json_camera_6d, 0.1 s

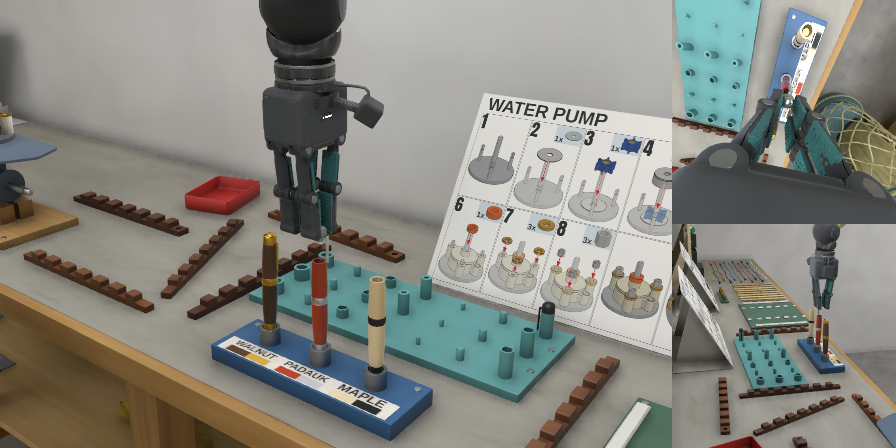R -31 -8 856, 1 93 37, -61 30 -73, 15. Base. Camera 509, 0 -93 -37
{"arm": {"position": [-0.031, -0.008, 0.856], "rotation": [0.793, 0.219, -0.569, -0.609, 0.299, -0.734], "gripper": 0.015}, "base": [0.000, 0.000, 0.000]}

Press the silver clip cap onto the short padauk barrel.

{"arm": {"position": [-0.030, 0.004, 0.860], "rotation": [0.791, 0.222, -0.570, -0.612, 0.297, -0.733], "gripper": 0.000}, "base": [0.000, 0.000, 0.000]}
